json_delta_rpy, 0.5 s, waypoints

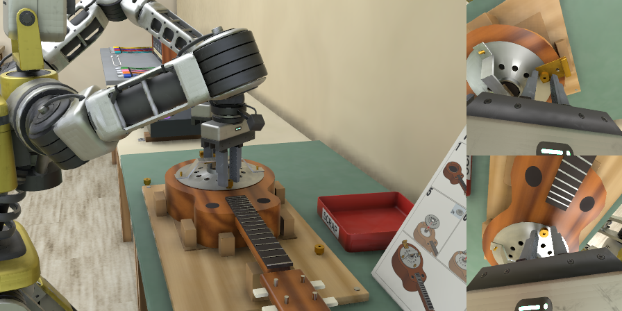R 369 -177 93, 0 0 -100, -94 -35 0, 26. L 415 -16 98, 0 0 -100, 78 62 0, 26. Base. Camera -146 -1092 485, 47 82 -31, 87 -50 0

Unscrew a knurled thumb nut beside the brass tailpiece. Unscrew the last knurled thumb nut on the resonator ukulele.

{"right": {"position": {"x": 0.4, "y": 0.0, "z": 0.0}, "rotation": {"roll": 0.2, "pitch": 0.0, "yaw": 0.8}, "grip": 0.00}, "left": {"position": {"x": 0.3, "y": -0.1, "z": -1.4}, "rotation": {"roll": 0.0, "pitch": 0.1, "yaw": -0.2}, "grip": 0.00}, "base": {"forward": 0.2, "left": 0.1, "turn_left": 0.0}}
